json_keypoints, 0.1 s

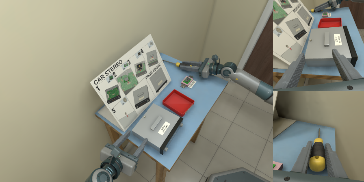R 693 -415 21, 96 4 -27, 4 -100 0, 33. L 639 168 102, 10 -88 -47, -99 -11 0, 70. Base. Camera 406 423 815, 40 -50 -77, -82 -56 -7
{"right": {"points": [577.6, -420.1, 53.4, 691.8, -388.6, 20.8, 694.1, -441.2, 20.7]}, "left": {"points": [627.4, 273.5, 158.9, 594.5, 163.3, 102.3, 684.1, 173.4, 102.5]}, "base": [0.0, 0.0, 0.000]}

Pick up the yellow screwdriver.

{"right": {"points": [572.5, -422.7, 72.3, 686.1, -392.5, 40.2, 689.1, -435.1, 39.3]}, "left": {"points": [627.4, 273.4, 159.0, 594.5, 163.2, 102.3, 684.1, 173.3, 102.5]}, "base": [-0.1, 0.0, 0.000]}
